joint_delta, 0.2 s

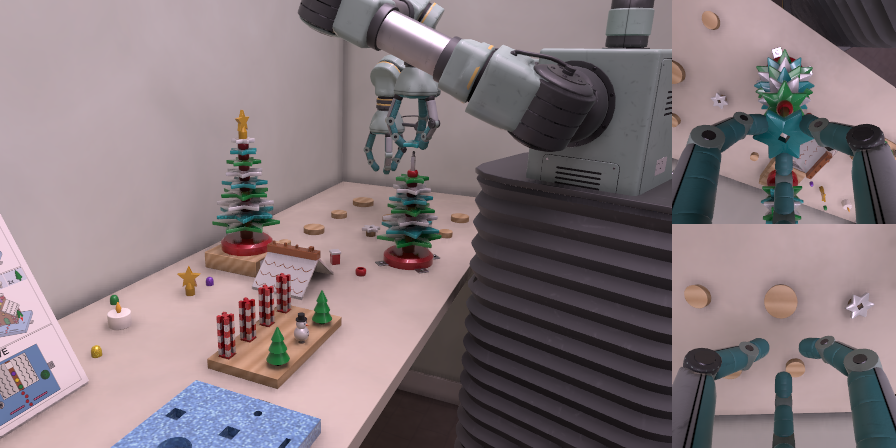R joints 94 18 -96 61 -119 106 112, 627 -139 150, 0 0 -100, 23 97 0, 34, tips 0 -25 147, 21 12 147, -22 12 147. L joints 116 22 -96 114 -99 101 -134, 396 50 267, 0 0 -100, -98 19 0, 33, tips 0 24 147, 21 -12 147, -22 -13 146. Torso joints 330. Base. Camera -307 996 455, 67 -68 -30, -71 -70 1

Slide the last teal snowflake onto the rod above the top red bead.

R500500500499500500500501t500500500i500500500m500501500 L484514504510497484506485t500491497i490508495m509505496 B500500500
